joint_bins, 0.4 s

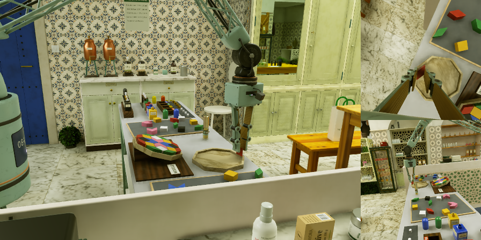R joints 6 58 84 0 38 68, 925 -94 813, 0 0 -100, -96 -28 0, 23. Torso joints 165. Camera 449 -1046 1204, 23 93 -27, 97 -24 1

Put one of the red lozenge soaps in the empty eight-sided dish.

128 132 127 128 125 128 1 128
